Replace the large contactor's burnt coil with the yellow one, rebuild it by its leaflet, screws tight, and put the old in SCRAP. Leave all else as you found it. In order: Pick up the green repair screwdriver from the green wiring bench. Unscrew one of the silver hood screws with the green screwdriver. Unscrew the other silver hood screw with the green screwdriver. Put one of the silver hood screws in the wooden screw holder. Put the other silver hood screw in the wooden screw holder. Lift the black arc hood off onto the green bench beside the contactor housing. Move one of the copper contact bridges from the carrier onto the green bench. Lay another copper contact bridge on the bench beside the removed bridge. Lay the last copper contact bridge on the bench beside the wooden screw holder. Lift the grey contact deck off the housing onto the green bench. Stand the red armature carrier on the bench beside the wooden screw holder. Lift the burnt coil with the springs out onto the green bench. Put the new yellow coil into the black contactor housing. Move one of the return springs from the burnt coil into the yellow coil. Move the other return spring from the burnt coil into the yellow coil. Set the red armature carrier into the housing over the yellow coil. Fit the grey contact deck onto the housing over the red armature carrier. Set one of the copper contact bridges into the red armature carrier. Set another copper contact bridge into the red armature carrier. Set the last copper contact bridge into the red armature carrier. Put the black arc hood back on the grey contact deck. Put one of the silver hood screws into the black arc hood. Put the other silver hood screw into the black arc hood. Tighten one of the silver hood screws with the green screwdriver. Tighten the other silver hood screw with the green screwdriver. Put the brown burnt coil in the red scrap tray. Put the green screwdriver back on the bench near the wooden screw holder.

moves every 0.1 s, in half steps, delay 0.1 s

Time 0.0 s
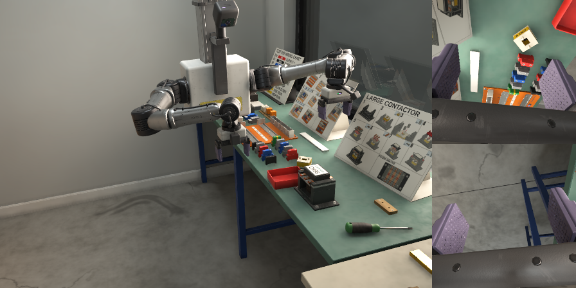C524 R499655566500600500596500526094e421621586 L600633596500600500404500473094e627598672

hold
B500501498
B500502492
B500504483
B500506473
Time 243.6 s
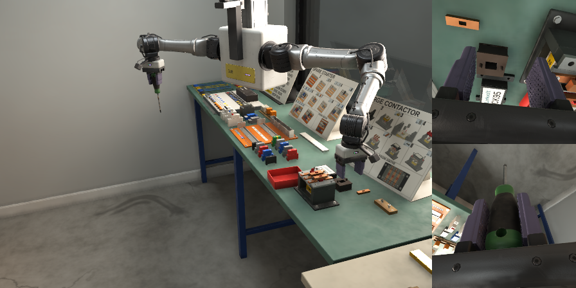C524 R414615700500600500408500539032e399580780 L607674547500600501403500474060e637583608

L555552515e505508507
L531540509
L512520504
L504506500
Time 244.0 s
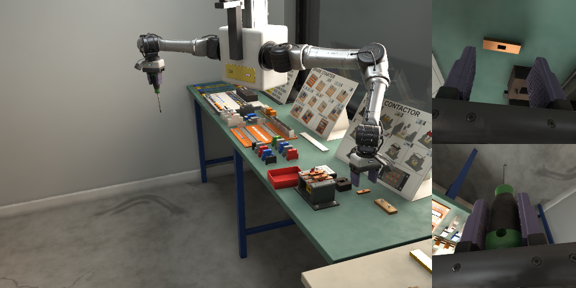C524 R414615700500600500408500539032e399580780 L616682549500600500403500474060e637585609

hold
hold
L498518499
L498534499
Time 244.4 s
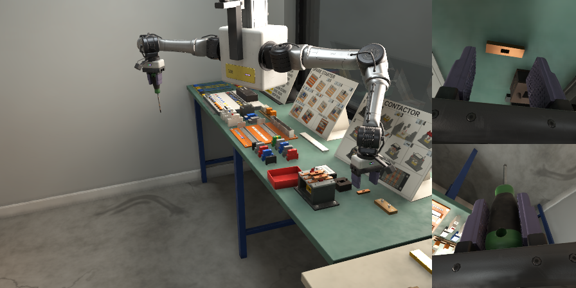C524 R414615700500600500408500539032e399580780 L616683549500600500403500474060e636586608

L498536499
L500530500498500499500
L500520500
hold
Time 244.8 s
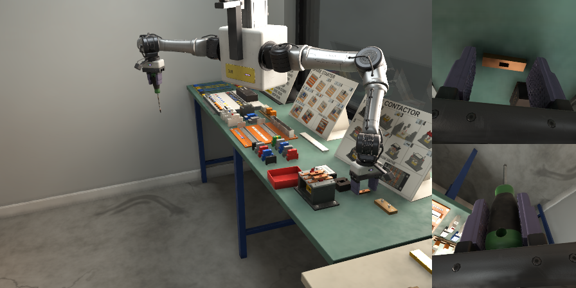C524 R414615700500600500408500539032e399580780 L616691549500600500403500474060e633587604

hold
L500498500500500500460
L500498500500500500460
L500500500500500500460
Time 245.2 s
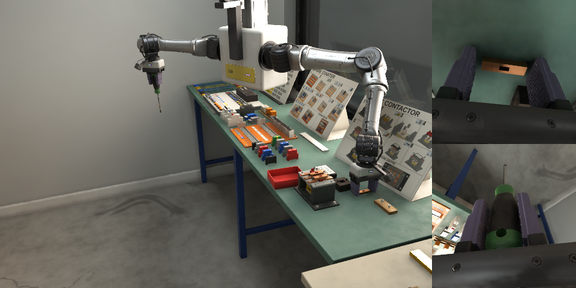C524 R414615700500600500408500539032e399580780 L616690548500600500403500474060e633587604

hold
hold
L500500500500500500460
L500500500500500500490
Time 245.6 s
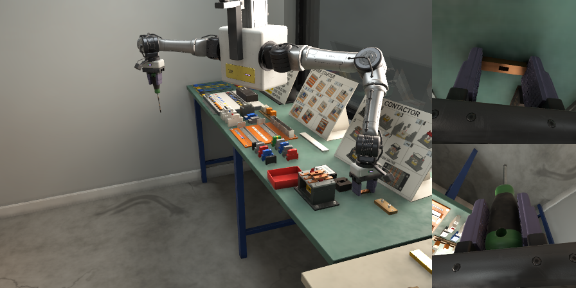C524 R414615700500600500408500539032e399580780 L616691548500600500403500474047e633587604

L500500500500500500490
L500500500500500500490
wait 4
L493476501
L481450502
L460434504
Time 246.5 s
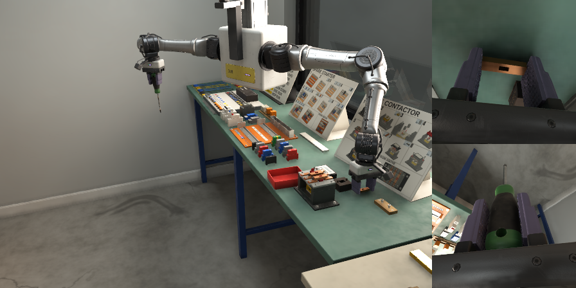C524 R414615700500600500408500539032e399580780 L614685549500600500403500474047e635585607

L435428507e516488522
L417430509
L406436508
L401446508
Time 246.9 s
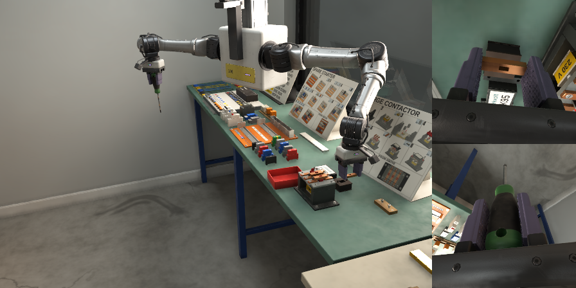C524 R414615700500600500408500539032e399580780 L598670551501600499403500474047e637583609

L399452508
L398462510
L402474510
L427492507
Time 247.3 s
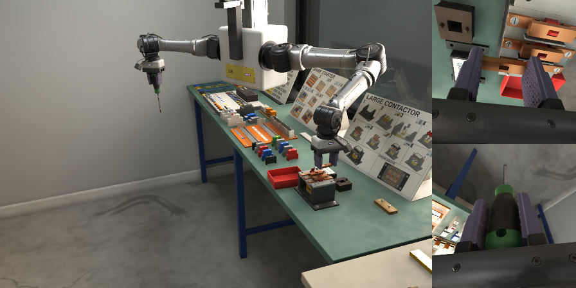C524 R414615700500600500408500539032e399580780 L576662553501600500403500474047e632584603

L455508504
L480510503
hold
L500500500
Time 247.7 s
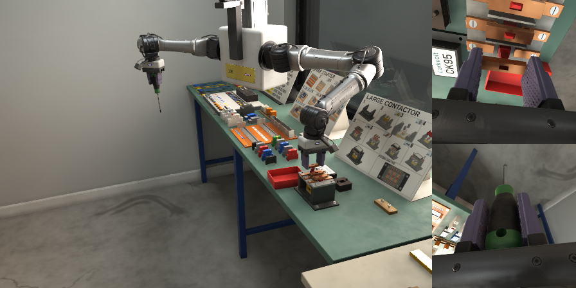C524 R414615700500600500408500539032e399580780 L570663554500600500403500474047e629585600

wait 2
L501504498
L502508496
L499512497
L498514499
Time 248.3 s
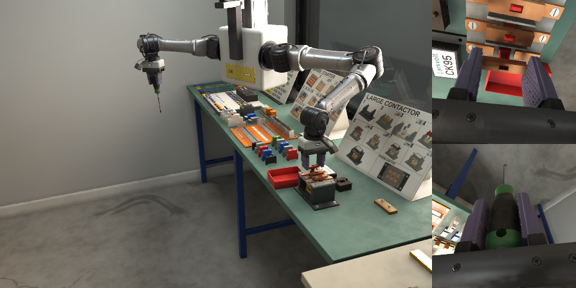C524 R414615700500600500408500539032e399580780 L570664554500600500403500474047e629585600

L500516500
L503514499
hold
hold
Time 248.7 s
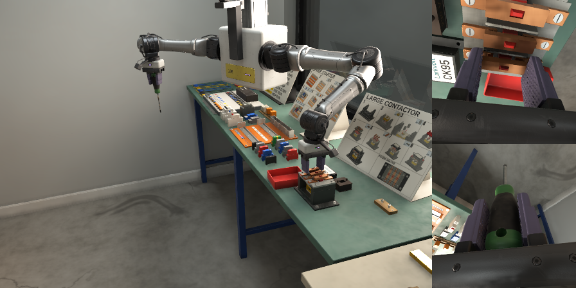C524 R414615700500600500408500539032e399580780 L570667554500600500403500474047e628586599

L500502500500500500510
hold
hold
hold
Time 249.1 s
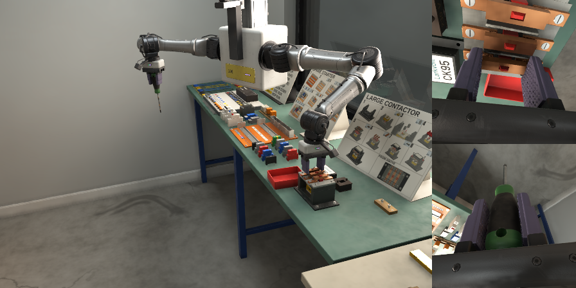C524 R414615700500600500408500539032e399580780 L570668554500600500403500474057e628586599

L498496499
L498478499
L502460505500500500515e515500515
L515464528
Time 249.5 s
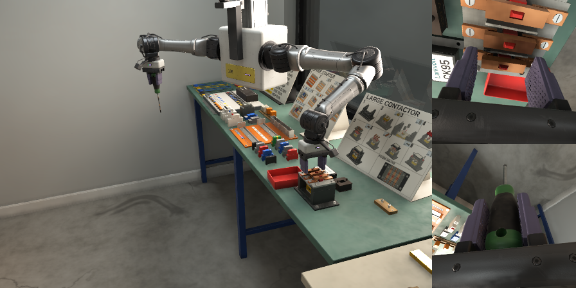C524 R414615700500600500408500539032e399580780 L570663554500600500403500474066e630585600

L529482553
L541508573
L544530581
L544542581e532486548
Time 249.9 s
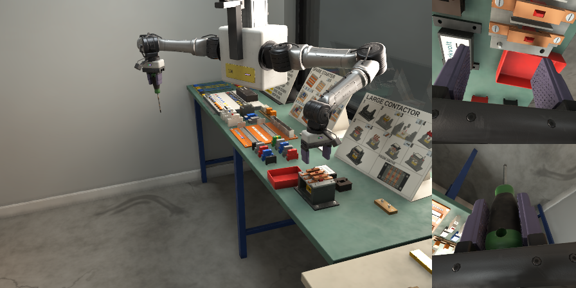C524 R414615700500600500408500539032e399580780 L578664568500600500403500474072e638581610

L541548578
L537552571
L533554562
L524546541
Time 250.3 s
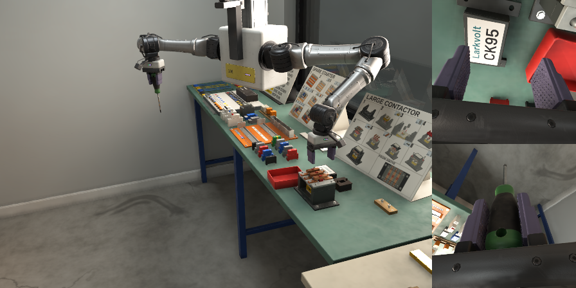C524 R414615700500600500408500539032e399580780 L587675583500600500403500474072e642579617

L513534523
L504518509
L501506503
hold
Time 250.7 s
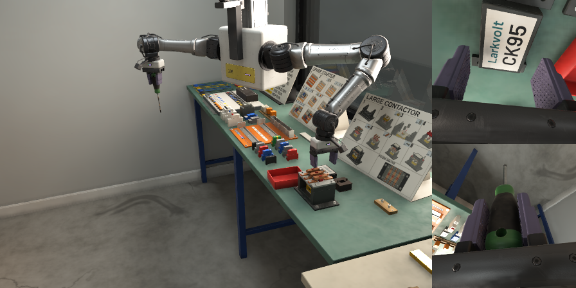C524 R414615700500600500408500539032e399580780 L588680586500600500403500474072e642579616

hold
L504516488e498514495
L507530479e490518481
L505536482e484514474
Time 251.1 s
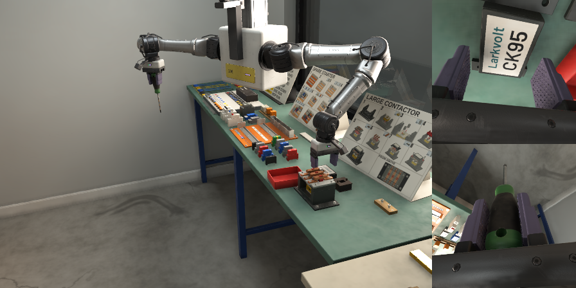C524 R414615700500600500408500539032e399580780 L589684583500600500403500474072e641581615

L501534494e487510477
L500522500
hold
hold
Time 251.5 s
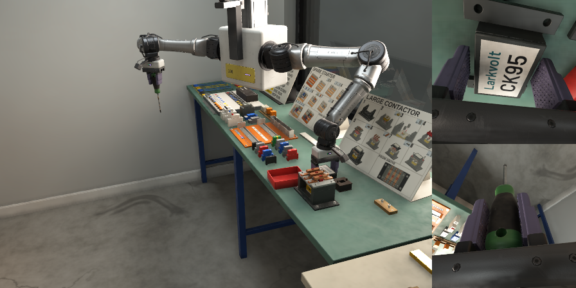C524 R414615700500600500408500539032e399580780 L589688583500600500403500474072e639583611

L500498500500500500460
L500500500500500500460
L500500500500500500460
hold
L500500500500500500460
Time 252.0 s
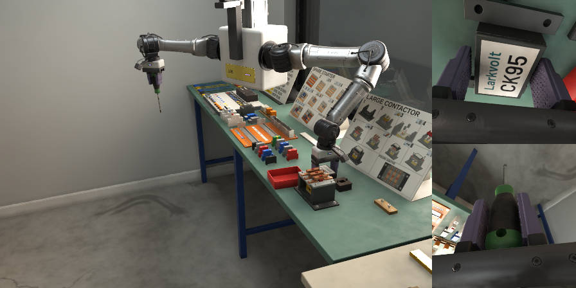C524 R414615700500600500408500539032e399580780 L589688583500600500403500474058e639583612

L500500500500500500460
L500500500500500500490
L500500500500500500490
L500500500500500500490
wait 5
L500474500
L499446497
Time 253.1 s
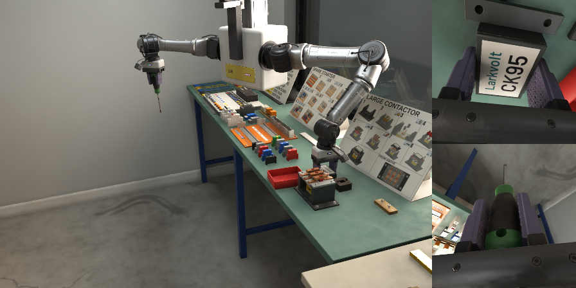C524 R414615700500600500408500539032e399580780 L589687583500600500403500474057e639582613

L498420490
L491402482e523480543
L485396468e514486530
L477404452e506492510
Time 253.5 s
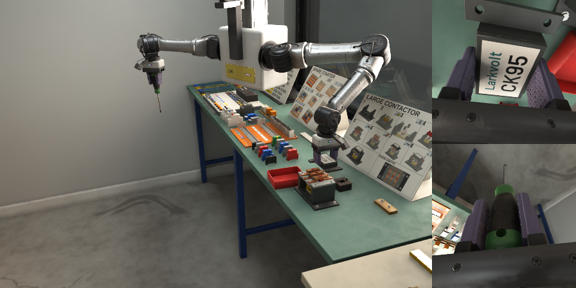C524 R414615700500600500408500539032e399580780 L588666579500600500403500474057e644577621

L469420434e489506478
L460440416e476516454
L455468405e461524432
L454496402
